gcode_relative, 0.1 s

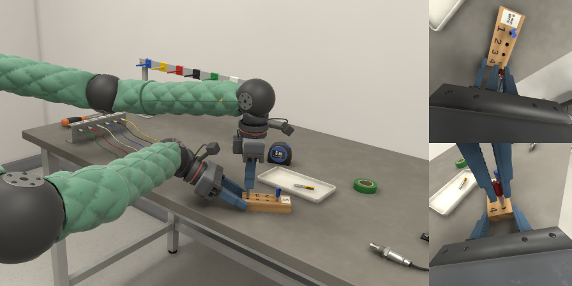R 940 -193 18, 84 -26 -47, -29 -96 0, 50. L 950 -205 70, 1 -1 -100, -21 -98 0, 11. Camera 655 -1084 509, 21 91 -35, 98 -21 5

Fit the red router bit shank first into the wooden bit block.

T1 G91 G1 X0.0 Y-0.1 Z0.0 A0.0 B0.0 C0.0 S39.6
T2 G91 G1 X-0.5 Y0.2 Z1.1 A0.0 B0.0 C0.0 S0.5
